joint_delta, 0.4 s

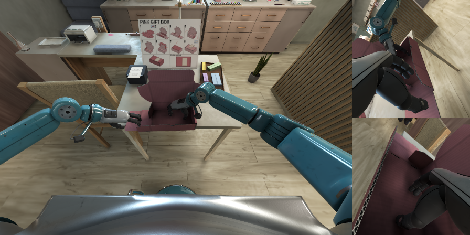R joints 60 21 -67 81 66 -55 -21, 516 -9 797, 1 0 -100, 34 94 1, 61, tips 16 11 124, 21 87 126, 4 87 125. L joints 29 63 -36 119 86 -49 -48, 420 210 862, 21 -11 -97, -20 97 -16, 62, tips 15 -7 125, 21 -85 126, 4 -84 125. Torso joints 279. Base. Head 0 56. Camera 148 0 1323, 56 0 -83, 0 -100 0

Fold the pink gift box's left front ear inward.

R492498494486498506490505t500497501i500501500m500500500 L372515485543340661507496t500498500i500503500m500501500 B500500500 E500500
